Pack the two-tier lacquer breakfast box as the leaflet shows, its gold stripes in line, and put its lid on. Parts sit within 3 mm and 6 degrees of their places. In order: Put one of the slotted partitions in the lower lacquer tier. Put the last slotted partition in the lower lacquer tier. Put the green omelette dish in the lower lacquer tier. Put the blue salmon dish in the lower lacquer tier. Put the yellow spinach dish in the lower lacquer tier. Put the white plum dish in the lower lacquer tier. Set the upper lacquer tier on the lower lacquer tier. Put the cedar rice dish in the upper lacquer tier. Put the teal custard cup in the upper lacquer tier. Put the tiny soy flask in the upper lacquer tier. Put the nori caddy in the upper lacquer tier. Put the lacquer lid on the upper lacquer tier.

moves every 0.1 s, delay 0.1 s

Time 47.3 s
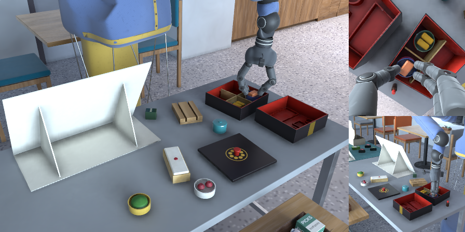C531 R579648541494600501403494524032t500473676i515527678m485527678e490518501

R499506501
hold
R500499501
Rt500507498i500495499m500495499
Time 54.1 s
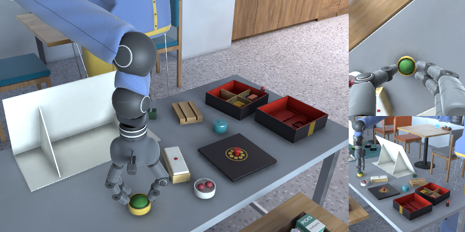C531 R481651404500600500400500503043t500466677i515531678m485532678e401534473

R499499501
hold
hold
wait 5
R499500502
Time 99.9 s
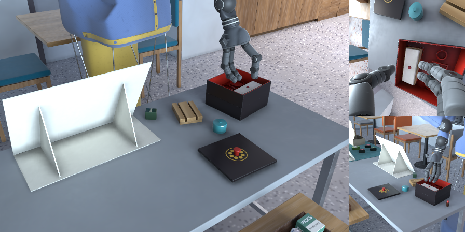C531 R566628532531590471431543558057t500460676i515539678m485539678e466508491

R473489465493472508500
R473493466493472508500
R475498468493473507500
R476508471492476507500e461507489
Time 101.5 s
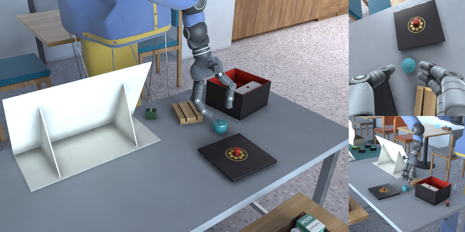C531 R540643498530591473408521466057t500459676i515539677m485539678e426517477

R504504498507500508500
R505507496510500511500
R506508495512500513500
R507509495513500513500
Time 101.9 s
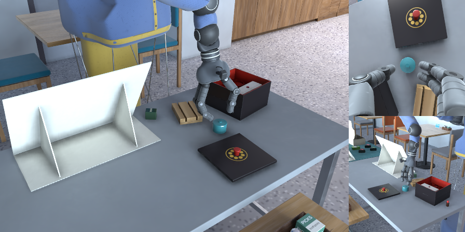C531 R541646496517597485406512468057t500459676i515539677m485539678e432516478

R506509497511500511500
R504510498507500508500
R502511500504500505500
R500510501
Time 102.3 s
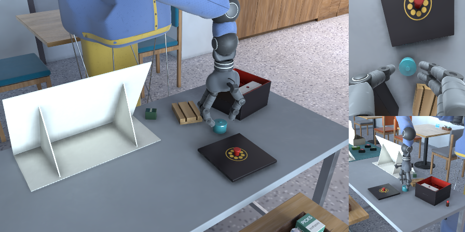C531 R543652495502600500405502470057t500459676i515539677m485539678e442520479

R499507501e504504500
R500504500
R500501501
hold
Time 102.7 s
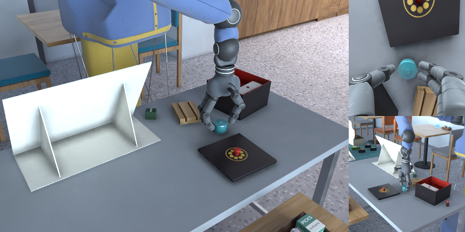C531 R543655495501600500405501470057t500459676i515539677m485539678e445521479

hold
R500499501t500504500i500497500m500496500
Rt500511500i500489500m500489500
Rt500511500m500489500
Rt500501500i500499500m500499500
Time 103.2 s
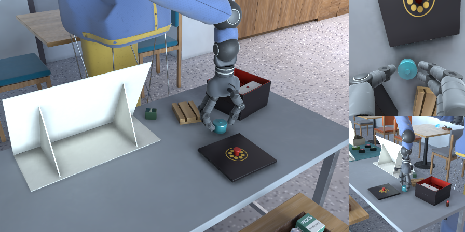C531 R543655495501600500405501470051t500463676i515536678m485536678e445521479

Rt500506498i500497499m500495499
Rt500514496i500492498m500490497
Rt500519494i500487497m500486496
Rm500486496
Rt500518495i500486497m500484496
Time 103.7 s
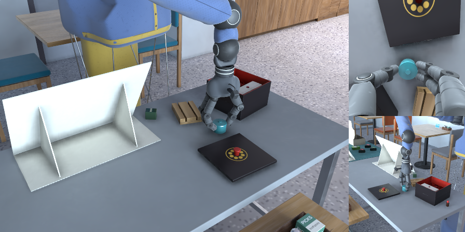C531 R543655495501600500405501470040t500469676i515531677m485532678e445521479

hold
Rm500484496
R500497501t500518494
R500492501
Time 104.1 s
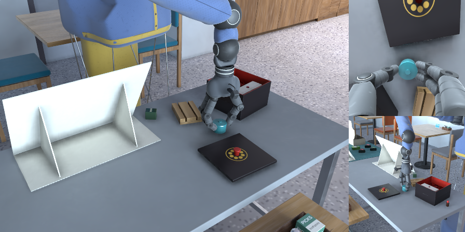C531 R543655495501600500405502470039t500469676i515530677m485531677e445521479

R500486502500499500500
R498478507500497500500
R495470513500495500500
R490466522501491500500
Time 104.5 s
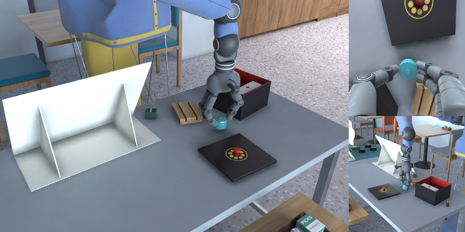C531 R543650496502600501405502468039t500469676i515530677m485531677e443518480

R486465531502487500500
R486466536502484501500e492478505
R489468537502483501500e495478506
R495473537503482500500e501482507
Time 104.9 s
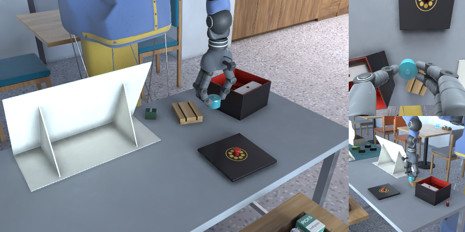C531 R537635508502600502413503451039t500469676i515530677m485531677e438509481

R502478537503480500500e508486507
R511483538503478500500
R519489538503476500500
R527494538504475499500
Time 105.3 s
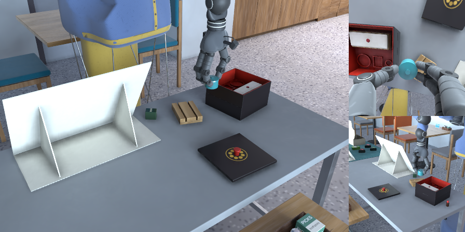C531 R538626524501600506432505427039t500469676i515530677m485531677e441501485

R533498538504474498500e537498512
R535501537504473497500e540500514
R535501537504473497500e539501515
R534501535504475497500e538502516
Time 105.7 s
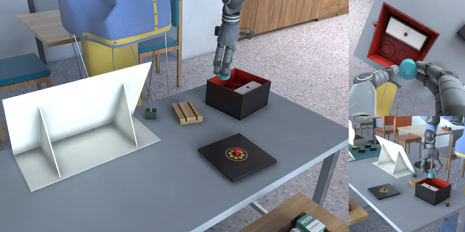C531 R551625540499599511467510406039t500469676i515530677m485531677e458499491

R531500532503477497500
R523499524503483497500
R514499516502490498500
R506499508501495498500
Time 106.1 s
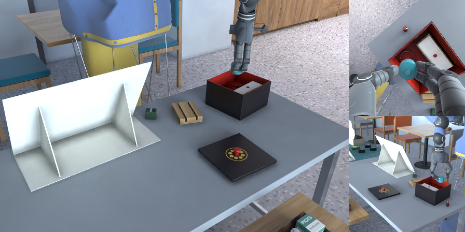C531 R565626554498599515500515401039t500469676i515530677m485531677e473499498

hold
hold
R500505501
R501512502501500500500
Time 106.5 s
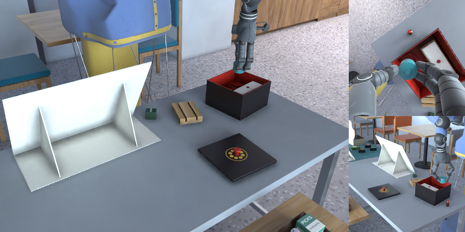C531 R566626556499599516505516401039t500469676i515530677m485531677e475499498

R501519503
R500522502501499500500
R500518502
R500511501500500500500
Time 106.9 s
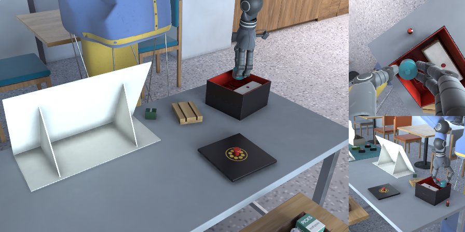C531 R567634556498598518506518402039t500469676i515530677m485531677e477505497

R500505501
hold
hold
hold
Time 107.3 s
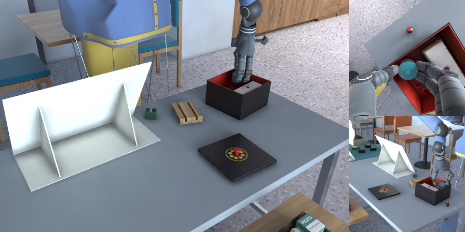C531 R567638556498598518506518402039t500469676i515530677m485531677e478507497

R499499501500501500500
R498500501
R498502501500501499500
R499503501
R500503500
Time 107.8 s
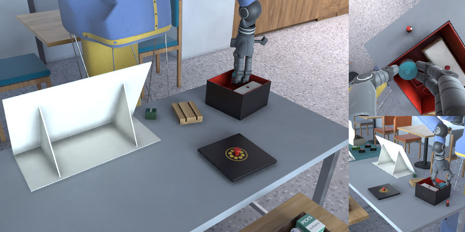C531 R566639556499598518505518402039t500469676i515530677m485531677e477508496

R501502500
R500501501
R500502501
hold
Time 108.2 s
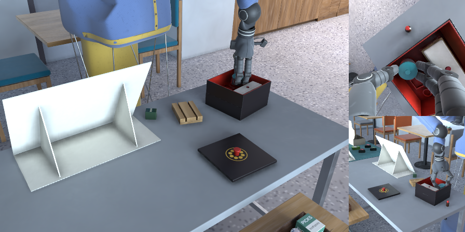C531 R566640556499598518505518402039t500469676i515530677m485531677e477509496

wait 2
Rt500514496i500490498m500488498
Rt500505499i500497499m500496499
Rt500499500i500501500m500501500
Rt500498500i500502500m500502500
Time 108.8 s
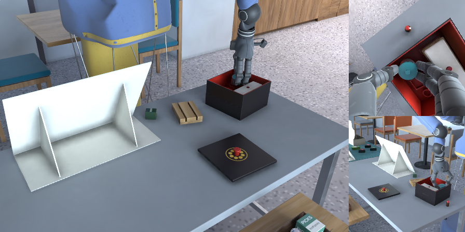C531 R566641556499598518505518402040t500468676i515530678m485532678e477510496

Ri500502500m500502500
Ri500502500
R500498501
R500491501i500502500m500499500
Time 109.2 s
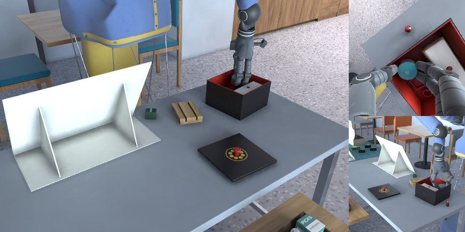C531 R566641556499598518505518402044t500466676i515531677m485533678e477510496

R500482501t500499500i500498501m500497500e498487504
R501475504499504501500t500499500i500490500m500489500e497484504
R502472507499509501500i500489500m500489500
R504478510498517500500t500501500i500501500m500498500
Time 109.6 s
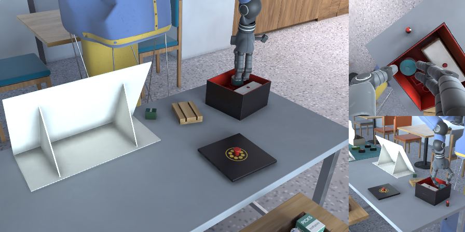C531 R566634556500598517502517402042t500465676i515529678m485531678e476505497

R506487514497525500500t500508499i500499499m500500499
R507492516497529500500t500503500i500497500m500497500
R507493517498530499500t500509500i500496500m500496500
R506494517499530498500t500503501i500497501m500497501e504505501
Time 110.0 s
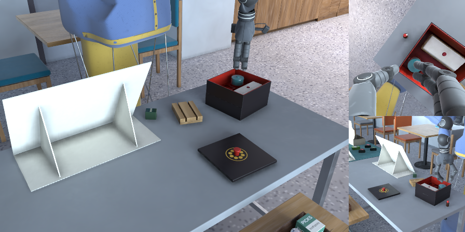C531 R569627561505599513468514406033t500470676i515525677m485525677e476504497

R506494517499531498500t500504500i500498500m500497500
R507493517500530498500t500504500i500498500
R507493516500530498500t500505499i500497499m500497499
R507493516501530497500t500512496i500491497m500492497
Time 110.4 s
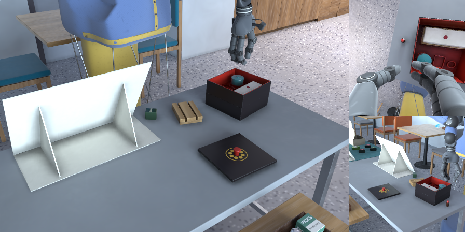C531 R572625568514599508430515431025t500474676i515521678m485521678e478505498

R507494516501529496500t500501500i500499500m500499500e508503503
R507494515502529496500t500505498i500496499m500496499e509502505
R507495515503530496500t500496502i500504502m500504502e509504504
R508499511503530495500
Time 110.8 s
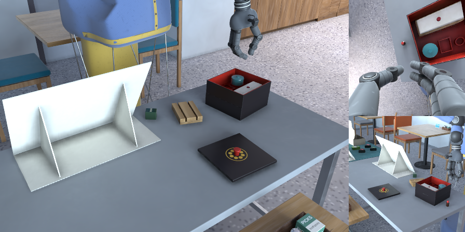C531 R576622574521598502407521469014t500481675i515517677m485518677e483506500

R510504505504529495500
R512510499505529495500
R514515493505530494500i500501500
R515520487505529493500e503523495
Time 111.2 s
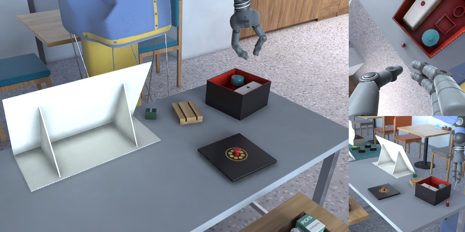C531 R580624576529596498405529515019t500478676i515520678m485520678e486511501

R516524482505528493500e500526492
R516526480506527493500e498531490
R515526480506525493500e497531490
R511519485504519494500e498525493
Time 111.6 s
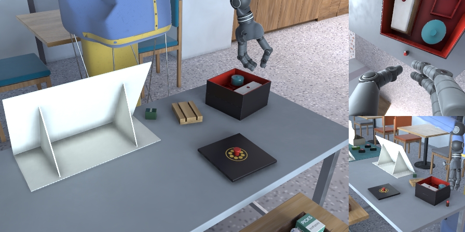C531 R587635568536593492424534556020t500478676i515520678m485520678e488522498

R507511492503512496500e497514495
R503505498e498508497
R500500500500501499500
hold
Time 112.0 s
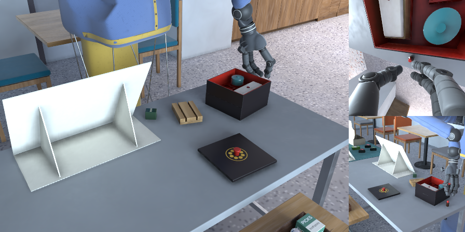C531 R591641563539591490439534572020t500478676i515520678m485520678e487529497

R500499501
hold
R501500501502500502500
R502501501504499504500
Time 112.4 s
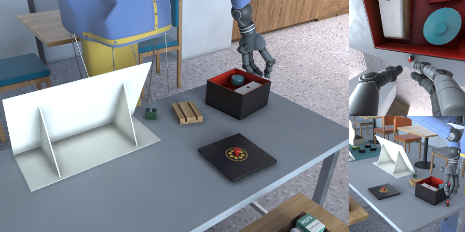C531 R591641563540591490440535572020t500478676i515520678m485520678e487529496

R504504499508498508500
R506506498512498511500
R507508498515498513500
R507509498516498514500
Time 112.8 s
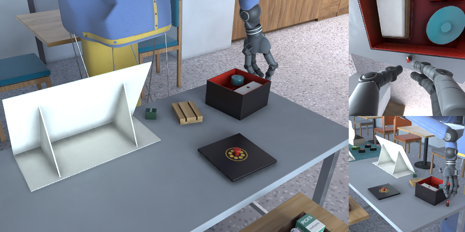C531 R592643562529596501435519574020t500478676i515520678m485521678e486532495

R507509498515497513500
R506510498514497512500
R504511499510499508500
R502512501505500504500
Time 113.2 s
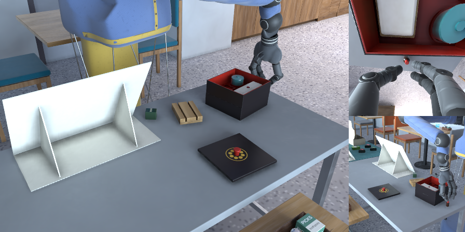C531 R595648562509596525431488572020t500478676i515520678m485521678e490540497

R500509501
R500506501
R500503501
hold
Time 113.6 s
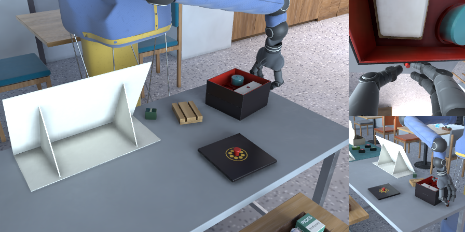C531 R595653562506595529432482571020t500478676i515520678m485521678e491544498

hold
R500491501e502494503
R499483501e499487500
R498476502497500498500e496486498
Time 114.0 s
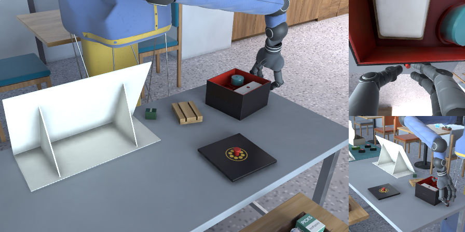C531 R595652561506596529432482571020t500478676i515520678m485521678e491543498

R497475503493501494500e493484497
R494484504487502489500e489483495
R492491505482503484500
R492495506480503483500
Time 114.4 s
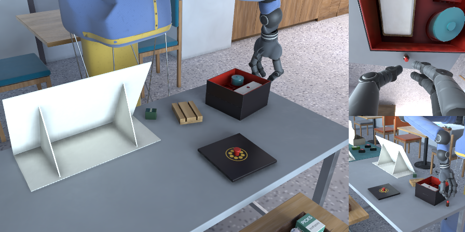C531 R594643562515597518432497573020t500478676i515520678m485521678e488535496

R492497505482503484500
R495498505487502488500
R497499503492501493500
R499499502496501497500
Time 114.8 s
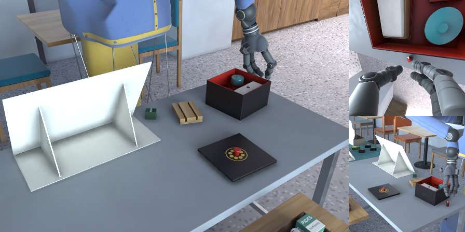C531 R592642563537592493438531572020t500478676i515520678m485521678e486530496

hold
R499499501499500500500
hold
R500499502
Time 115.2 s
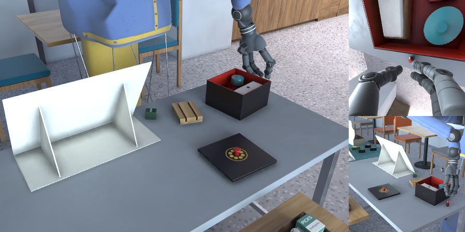C531 R591642563540591489440535572020t500478676i515520678m485521678e487529496

R501500502502499502500
R502501501505499504500
R504504499509499508500
R505506498512498511500e498511497
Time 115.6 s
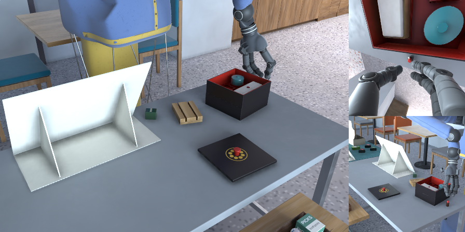C531 R591642563537592492438531572020t500478676i515520678m485521678e487530496

R506507498515497513500
R507507498516497514500
R507508497515498513500
R506509498513498512500
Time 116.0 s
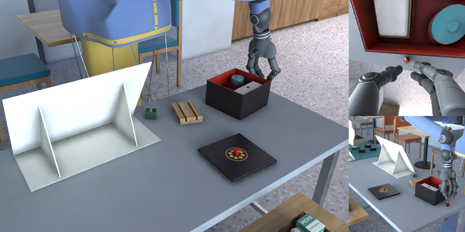C531 R594646562518597514432502573020t500478676i515520678m485521678e487536496

R503511500509498508500
R502512501505499504500
R500509501502500502500
R500506501
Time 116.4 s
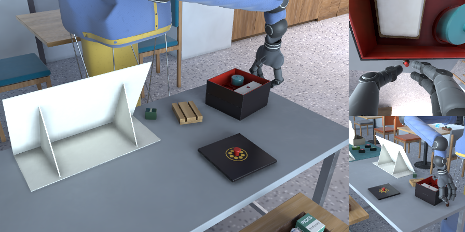C531 R595651562505596529431483571020t500478676i515520678m485521678e491542498

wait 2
R500499501
hold
R500498501
R500491501
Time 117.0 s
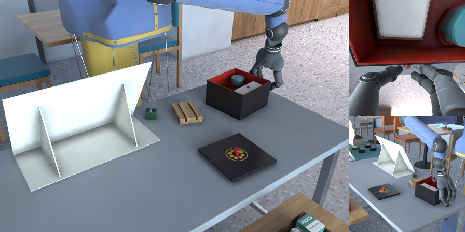C531 R595653562505596529432482571020t500478676i515520678m485521678e492544498

R500483501
R498477502497500497500
R497475503493501494500e491479496
R494482504487503489500
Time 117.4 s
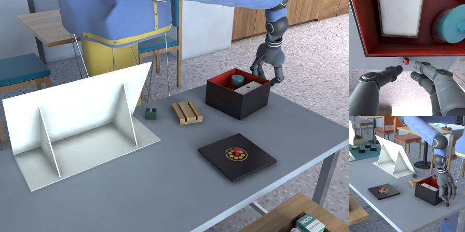C531 R595647562507596527431485571020t500478676i515520678m485521678e490540497

R492492506482503485500
R492497506481503483500
R493497505482503484500
R494498504486502488500
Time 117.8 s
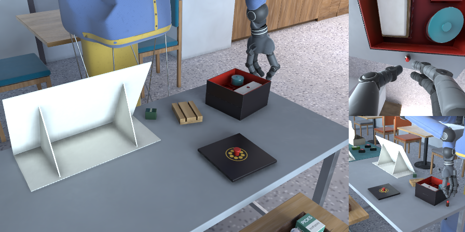C531 R592642562528596503435517574020t500478676i515520678m485521678e486532495

R496499503491501493500
R499499502496501496500
hold
hold
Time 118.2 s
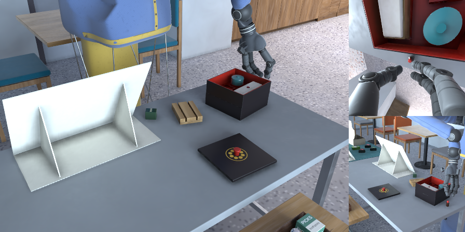C531 R591642563540591489440535572020t500478676i515520678m485521678e487529496

hold
R501500501502499502500
R502501500505499505500
R503503499509499508500e497507497
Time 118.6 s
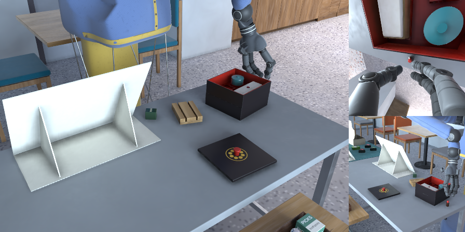C531 R591642563538592491439532572020t500478676i515520678m485521678e487530496

R505506499512498511500
R507507499515497513500
R507508498516497514500
R506508497515497513500
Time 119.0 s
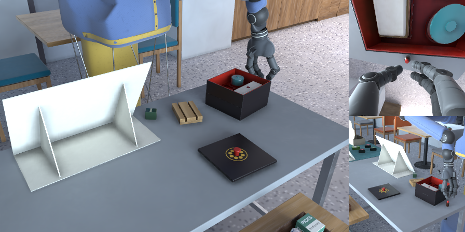C531 R593645562521597511433507574020t500478676i515520678m485521678e487534495

R506509498514498512500
R504510500509499509500
R502512501505499505500
R501510501
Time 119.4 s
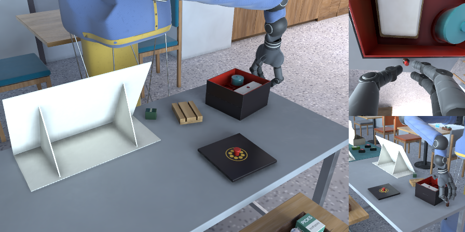C531 R595650562505596528432483571020t500478676i515520678m485521678e491541498

R500506501
hold
hold
hold
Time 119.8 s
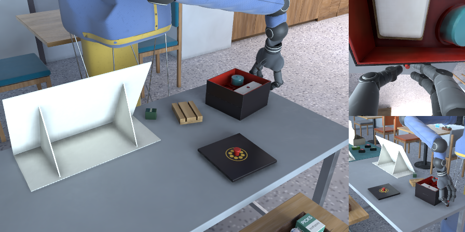C531 R595653562505596529431482571020t500478676i515520678m485521678e492543498

R499502501
R499503501
R499502501
hold
Rt500504500i500495500m500495500
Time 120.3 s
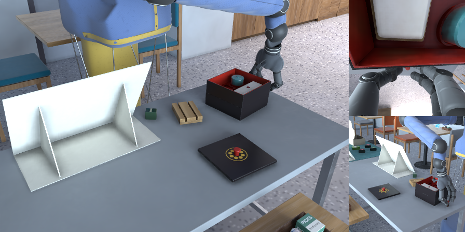C531 R595654562505596529431482571020t500478676i515520678m485521678e492544498

hold
Rt500504500i500495500m500495500
Rt500504500i500495500m500495500
Rt500504500i500495500m500495500
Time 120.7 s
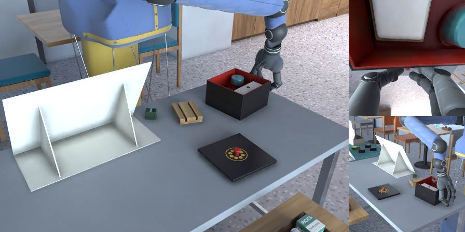C531 R595654562505596529431482571012t500482676i515516678m485516678e492544498

Rt500504500i500495500m500495500
Rt500501501i500499500m500495500
Rt500499500m500495500
Rt500502499i500497499m500499499
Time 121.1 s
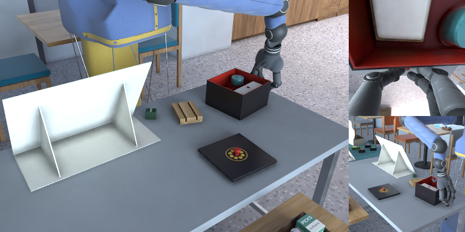C531 R595654562505596529432482571005t500485677i515513679m485511678e492544498

Rt500505498i500494498m500498499
hold
Rt500505498m500499499
Rt500505498i500494498m500498499
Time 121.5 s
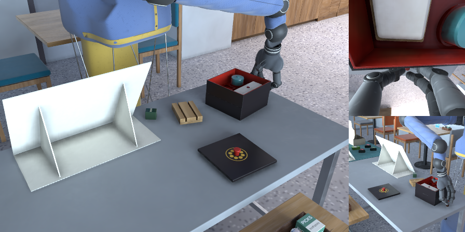C531 R595654562505596529432482571002t500486676i515513678m485508677e492544498

hold
hold
R500493501
R500485501
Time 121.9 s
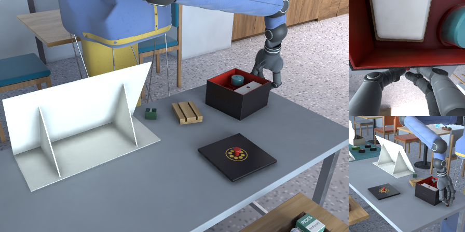C531 R595654562505596529432482571001t500486676i515513678m485507676e492544498

R498474500e497485499
R495465499e493478497
R490456496e488474495
R486452494500500501500e485474494
